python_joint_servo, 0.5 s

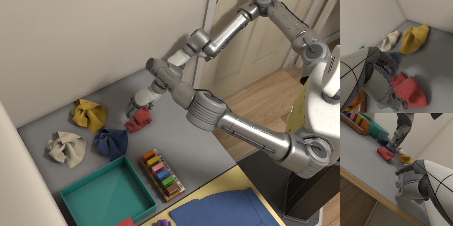R joints 60 67 -77 113 57 -17 23, 661 -157 15, 21 28 -94, 56 75 34, 0, tips 27 86 101, 32 119 131, 5 44 71, -10 41 63. L joints 110 26 -115 69 -96 73 -69, 731 70 69, 6 5 -100, -71 -70 -8, 77, tips 11 -5 134, 25 -97 135, 7 -98 135, -11 -98 131. Torso joints 577. Base. Camera 452 919 1504, 9 -52 -85, -96 -26 6
right.servo_j([1.051, 1.171, -1.342, 1.975, 0.993, -0.298, 0.402])
right.gripper.move(0.000)
right.move_thumb(0.027, 0.086, 0.101)
right.move_index(0.032, 0.119, 0.131)
right.move_middle(0.005, 0.044, 0.071)
right.move_ring(-0.010, 0.041, 0.063)
left.servo_j([1.913, 0.461, -2.009, 1.211, -1.679, 1.278, -1.208])
left.gripper.move(0.077)
left.move_thumb(0.011, -0.005, 0.134)
left.move_index(0.025, -0.097, 0.135)
left.move_middle(0.007, -0.098, 0.135)
left.move_ring(-0.011, -0.098, 0.131)
torso.move(0.577)
base.move(0.000, 0.000, 0.000)

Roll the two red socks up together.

right.move_thumb(0.028, 0.086, 0.102)
right.move_middle(0.006, 0.043, 0.070)
left.servo_j([1.926, 0.440, -2.009, 1.237, -1.680, 1.303, -1.157])
left.gripper.move(0.073)
left.move_thumb(0.011, -0.006, 0.134)
left.move_index(0.025, -0.095, 0.135)
left.move_middle(0.007, -0.097, 0.135)
left.move_ring(-0.011, -0.094, 0.131)
